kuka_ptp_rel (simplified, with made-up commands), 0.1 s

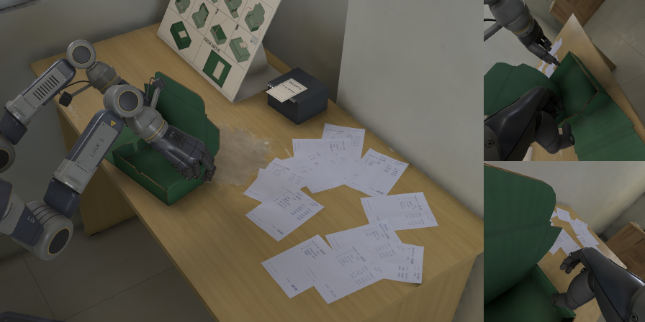R joints -37 35 14 86 -45 -96 65, 553 -97 74, 16 5 -99, 60 -80 5, 49, tips 17 11 125, 23 75 125, 6 75 125, -10 40 66, -22 39 60. L joints 0 26 2 93 34 -90 -72, 530 112 50, 30 2 -95, -28 96 -7, 15, tips 17 -26 106, 18 -67 107, 6 -45 82, -10 -41 65, -21 -40 59. Torso joints 492. Base. Camera 64 -1042 1060, 41 62 -67, 84 -55 0

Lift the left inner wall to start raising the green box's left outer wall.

R: PTP_REL {A1 1.46, A2 -1.51, A3 -0.23, A4 3.24, A5 4.58, A6 2.33, A7 -8.19}
R: GRIP(62.2)
R: SET_thumb({thumb_x 0.0, thumb_y 3.7, thumb_z -0.1})
L: PTP_REL {A1 -1.05, A2 -2.26, A3 0.64, A4 3.74, A5 -3.16, A6 2.19, A7 7.37}
L: GRIP(27.7)
L: SET_thumb({thumb_x -1.0, thumb_y 3.6, thumb_z 0.5})
L: SET_index({index_x -0.9, index_y -3.4, index_z -0.2})
L: SET_ring({ring_x 0.0, ring_y 1.0, ring_z 0.7})
L: SET_little({little_x -0.4, little_y 1.1, little_z 0.8})
